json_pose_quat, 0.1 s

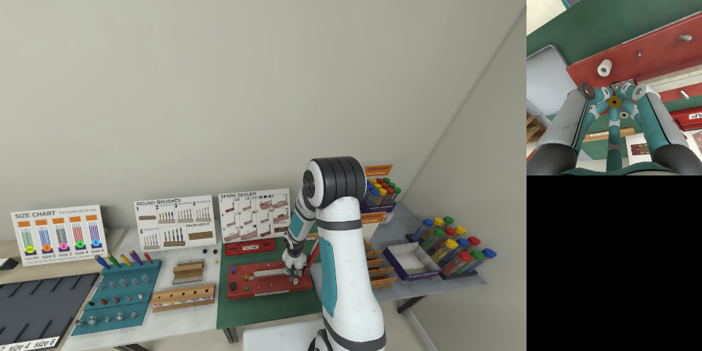R 422 -17 99, 0 -10 -100, 97 26 -2, 19, tips 0 -17 147, 16 -5 146, 10 15 146, -10 15 146, -16 -5 146. Base. Camera 29 177 958, 80 -9 -60, -11 -99 0
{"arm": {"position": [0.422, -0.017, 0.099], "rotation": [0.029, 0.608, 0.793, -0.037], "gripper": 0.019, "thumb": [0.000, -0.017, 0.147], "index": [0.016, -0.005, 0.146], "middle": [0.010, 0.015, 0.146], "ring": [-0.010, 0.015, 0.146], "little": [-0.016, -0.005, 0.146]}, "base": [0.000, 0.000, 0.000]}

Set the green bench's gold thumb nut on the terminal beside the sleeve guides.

{"arm": {"position": [0.422, -0.017, 0.092], "rotation": [0.030, 0.607, 0.793, -0.038], "gripper": 0.004, "thumb": [0.000, -0.004, 0.140], "index": [-0.001, 0.001, 0.136], "middle": [0.001, -0.001, 0.136], "ring": [-0.001, -0.001, 0.136], "little": [-0.001, 0.001, 0.137]}}
